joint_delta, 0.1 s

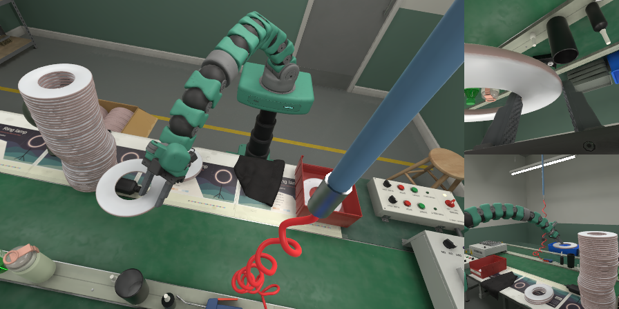R joints 56 20 -23 9 16 12 9, 807 -340 290, 61 -27 -74, 40 91 0, 48. Torso joints 374. Camera 1107 -134 860, -66 -2 -75, -15 98 11

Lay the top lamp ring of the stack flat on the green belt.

R484513498508468478513489
